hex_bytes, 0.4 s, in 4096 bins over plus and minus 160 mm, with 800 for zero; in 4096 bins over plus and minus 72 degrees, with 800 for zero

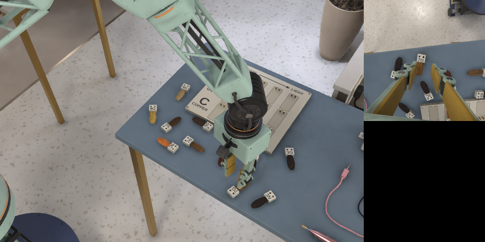R 121 1015 601, 1 100 1, -64 0 77, 40. Camera 1082, -3 78 62, 100 3 0

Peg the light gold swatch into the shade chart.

8CE77A9797FE7FC822C5F
